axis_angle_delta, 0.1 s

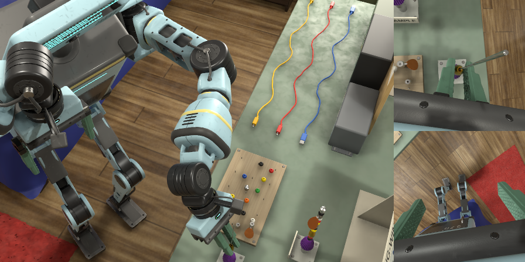R 439 -164 407, 0 0 -100, 0 -100 0, 110. L 708 37 118, 56 10 -82, 17 -98 0, 14. Base. Camera 982 -297 1142, -45 38 -81, 66 75 -1

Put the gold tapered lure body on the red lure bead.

right position: 0.0 0.0 0.0
left gripper: 2.5
base: 0.0 0.0 0.0
